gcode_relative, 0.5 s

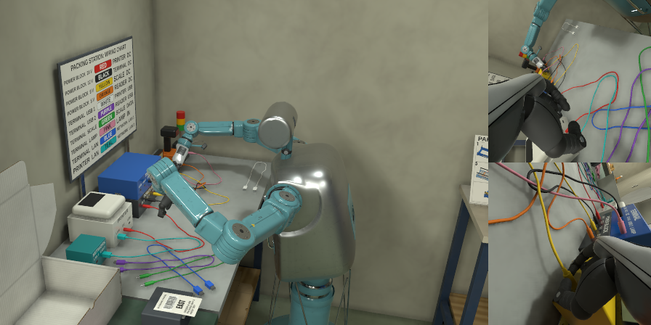R 676 -305 23, 36 1 -93, -3 100 0, 2, tips 21 34 105, 19 59 109, 6 45 63. L 484 331 196, 27 0 -96, 0 100 0, 12, tips 18 -28 106, 18 -66 107, 7 -43 74. Base. Camera -11 1639 974, 17 -90 -40, -98 -20 4

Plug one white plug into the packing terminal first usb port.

T1 G91 G1 X-8.7 Y0.1 Z37.0 A0.0 B0.0 C0.0 S32.1
T1 M100 (thumb) -4.8 -21.6 7.7
T1 M100 (index) -3.3 23.5 2.8
T1 M100 (middle) 0.0 -1.3 9.3
T2 G91 G1 X0.0 Y0.0 Z0.0 A0.0 B0.0 C0.0 S11.9
